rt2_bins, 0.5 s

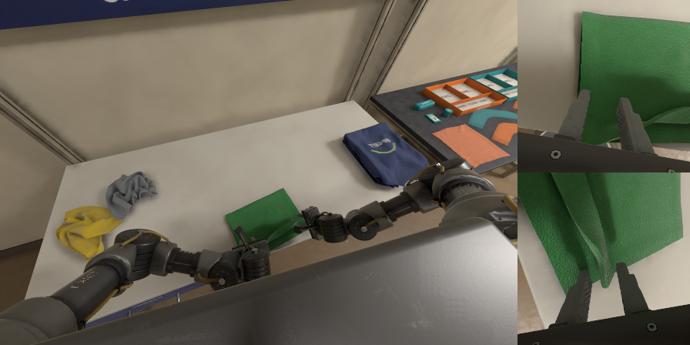R 360 -268 854, 50 10 -86, 84 17 51, 30. L 316 -25 897, 56 4 -83, 6 -100 -1, 32. Base. Head -14 54. Camera 120 -18 1604, 56 -14 -81, -25 -97 0

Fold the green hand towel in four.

0 129 127 129 122 155 127 178 130 135 134 129 139 57 171 128 128 128 128 128
